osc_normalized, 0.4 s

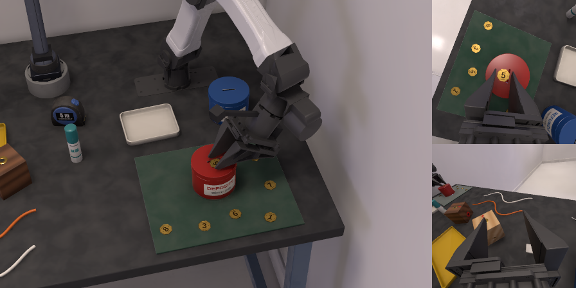R 301 -379 119, 77 60 -22, 61 -79 -3, 75. L 413 314 91, 10 -56 -82, -98 -18 0, 31. Camera 1356 94 1136, -68 16 -72, 23 97 0

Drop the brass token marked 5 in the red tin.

[0.000, 0.000, 0.000, 0.000, 0.000, 0.000, -1.00, 0.003, -0.001, 0.000, -0.003, 0.003, 0.006, 0.37]
